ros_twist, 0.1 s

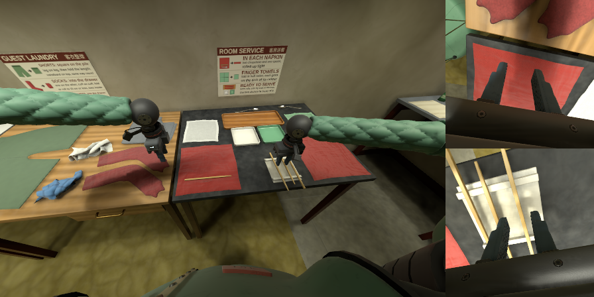R 536 -339 887, 0 0 -100, 0 100 0, 31. L 581 186 961, 1 0 -100, 100 -1 1, 35. Base. Head -7 46. Camera 141 -11 1433, 69 -8 -72, -12 -99 0

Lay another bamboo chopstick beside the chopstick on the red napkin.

right_twist: {linear: {x: 0.029, y: 0.000, z: -0.113}, angular: {x: 0.00, y: 0.01, z: 0.06}}
right_gripper: {position: 0.022}
left_twist: {linear: {x: 0.000, y: 0.000, z: 0.000}, angular: {x: 0.00, y: 0.00, z: 0.00}}
left_gripper: {position: 0.035}
cmd_vel: {linear: {x: 0.000, y: 0.000}, angular: {z: 0.00}}
head: {pan: 0.00, tilt: 0.00}
